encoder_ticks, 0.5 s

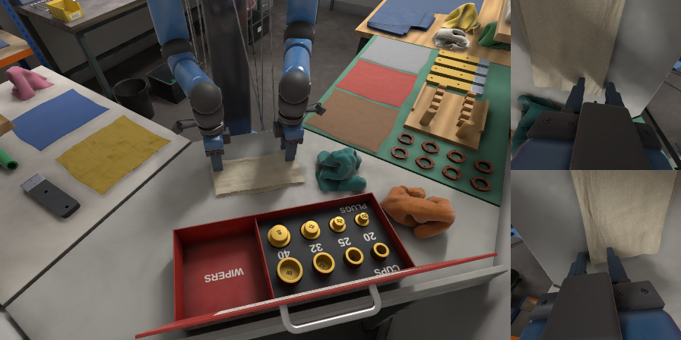R joints -5 -2 105 -1 -103 -77, 422 -189 21, 0 -1 -100, 99 -14 0, 40. L joints -27 11 90 0 -101 -71, 457 22 21, 0 0 -100, -99 14 0, 40. Torso joints 687. Base. Camera 969 -246 625, -61 19 -77, 33 95 -2
1994,2026,3245,2042,874,1170,40,1739,2171,3071,2049,901,1243,40,687,0,0,2048

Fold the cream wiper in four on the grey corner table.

1987,2056,3311,2051,777,1286,40,1740,2180,3138,2047,829,1242,40,687,0,0,2048
